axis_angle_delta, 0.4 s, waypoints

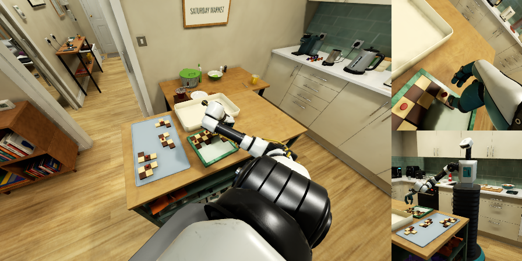R 332 -566 96, 2 -2 -100, -16 -99 1, 26, tips 15 26 124, 24 67 125, 6 67 125, -10 40 66, -22 39 60. Base. Head -44 47. Camera 48 -62 668, 49 -47 -73, -70 -72 0

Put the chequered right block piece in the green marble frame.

position: 0.1 0.0 0.0; rotation: 0.75 -0.07 -0.65 0.7; gripper: 2.6; thumb: 0.0 0.0 0.0; index: 0.0 0.0 0.0; middle: 0.0 0.1 0.0; ring: 0.0 0.0 0.0; little: 0.0 0.0 0.0
base: -2.1 2.9 6.3
